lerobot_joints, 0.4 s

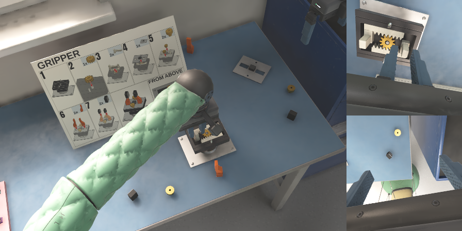R joints 109 52 -91 115 -74 97 -115, 669 -213 287, 0 0 -100, 0 -100 0, 110. L joints 100 49 -100 119 94 -84 -119, 668 176 109, 0 0 -100, 14 99 0, 22. Torso joints 520. Camera 257 396 969, 49 -19 -85, -48 -87 -8
{"right_j1.pos": 109.3, "right_j2.pos": 51.7, "right_j3.pos": -91.4, "right_j4.pos": 115.5, "right_j5.pos": -73.6, "right_j6.pos": 97.1, "right_j7.pos": -115.3, "right_grip.pos": 100, "left_j1.pos": 99.5, "left_j2.pos": 49.3, "left_j3.pos": -99.7, "left_j4.pos": 119.2, "left_j5.pos": 93.7, "left_j6.pos": -84.5, "left_j7.pos": -118.6, "left_grip.pos": 20, "t1.pos": 519.8}

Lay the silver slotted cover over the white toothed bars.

{"right_j1.pos": 109.2, "right_j2.pos": 51.7, "right_j3.pos": -91.4, "right_j4.pos": 115.4, "right_j5.pos": -73.6, "right_j6.pos": 97.1, "right_j7.pos": -115.4, "right_grip.pos": 100, "left_j1.pos": 102.0, "left_j2.pos": 40.6, "left_j3.pos": -97.6, "left_j4.pos": 112.3, "left_j5.pos": 98.1, "left_j6.pos": -86.4, "left_j7.pos": -108.8, "left_grip.pos": 28, "t1.pos": 519.6}
